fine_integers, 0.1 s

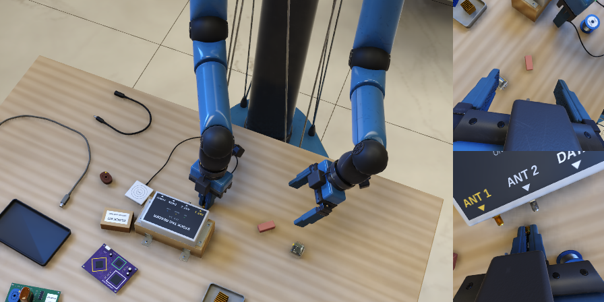R 537 -106 14, 13 -5 -99, -39 -92 0, 8. L 557 116 125, 15 -56 -82, -97 -25 -1, 94. Base. Camera 1398 35 1495, -57 -7 -82, -19 98 5
53722,-10559,1383,30449,-6211,2121,757,55716,11617,12536,21278,-16464,6792,9400,0,0,0

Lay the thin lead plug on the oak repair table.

53733,-10567,1366,30445,-6207,2121,1957,55730,11613,12526,21281,-16467,6792,9400,-11,-10,-2
